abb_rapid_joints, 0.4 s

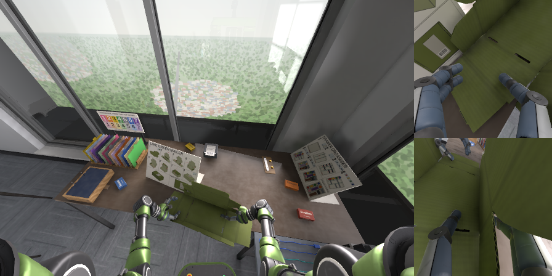R joints 19 0 66 46 -99 -43, 448 -130 40, 49 79 -38, 85 -32 42, 47, tips 0 -51 153, 12 14 147, -12 13 147. L joints 19 -1 77 35 -99 -21, 468 189 32, 51 -54 -67, -86 -36 -36, 64, tips 0 37 145, 12 -44 147, -12 -44 147. Torso joints 763. Base. Camera 114 -2 974, 73 -2 -69, -2 -100 0
T_ROB_R: MoveAbsJ [18.5,0.2,65.6,46.1,-98.6,-42.8], vmax, fine, tool0;
T_ROB_R: g_MoveTo 46.8;
T_ROB_R: Set_thumb [0.0,-50.7,152.8];
T_ROB_R: Set_index [11.5,13.6,146.6];
T_ROB_R: Set_middle [-11.5,12.9,146.5];
T_ROB_L: MoveAbsJ [19.0,-1.1,76.5,34.7,-99.4,-21.5], vmax, fine, tool0;
T_ROB_L: g_MoveTo 64.2;
T_ROB_L: Set_thumb [0.0,37.5,145.2];
T_ROB_L: Set_index [11.5,-43.7,146.8];
T_ROB_L: Set_middle [-11.5,-44.0,146.5];
Set_torso [762.5];
Set_base [0.0,0.0,0.0];

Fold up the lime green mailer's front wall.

T_ROB_R: MoveAbsJ [18.3,-0.2,65.9,45.5,-97.8,-43.0], vmax, fine, tool0;
T_ROB_R: g_MoveTo 49.0;
T_ROB_R: Set_thumb [0.0,-55.6,152.0];
T_ROB_R: Set_index [11.5,7.2,144.3];
T_ROB_R: Set_middle [-11.5,12.8,146.2];
T_ROB_L: MoveAbsJ [19.1,-2.2,77.3,34.3,-98.7,-21.3], vmax, fine, tool0;
T_ROB_L: g_MoveTo 85.7;
T_ROB_L: Set_thumb [0.0,59.0,144.3];
T_ROB_L: Set_index [11.5,-44.0,146.8];
T_ROB_L: Set_middle [-11.5,-44.3,146.5];
Set_torso [761.6];
Set_base [-0.1,0.0,0.0];
